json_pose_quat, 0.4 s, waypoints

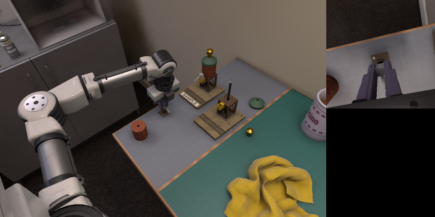R 665 353 51, 1 18 -98, 100 -4 0, 13. Base. Camera 335 -157 699, 36 57 -74, 77 -63 -10
{"arm": {"position": [0.665, 0.353, 0.051], "rotation": [0.061, -0.720, -0.689, -0.064], "gripper": 0.013}, "base": [0.000, 0.000, 0.000]}

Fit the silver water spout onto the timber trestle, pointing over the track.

{"arm": {"position": [0.698, 0.307, 0.102], "rotation": [0.045, -0.852, -0.517, -0.076], "gripper": 0.011}}
